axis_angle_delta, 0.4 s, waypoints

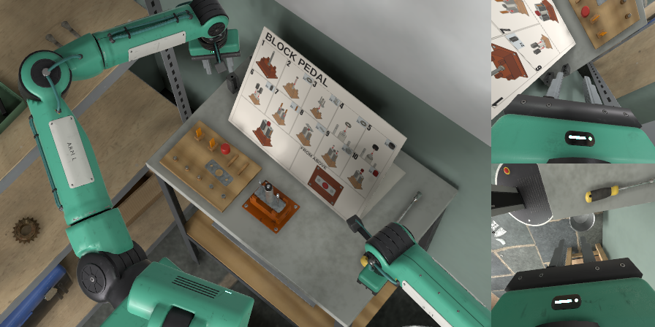R 426 -144 203, -1 1 -100, 100 0 -1, 29. L 598 455 186, -1 -3 -100, -70 71 -2, 41. Base. Camera -24 -319 1857, 26 31 -91, 65 -75 -7

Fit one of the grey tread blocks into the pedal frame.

right position: 0.0 0.0 0.0
left position: 4.0 3.1 -4.2; rotation: -0.13 0.07 0.99 21.3
base: 0.0 0.0 0.0
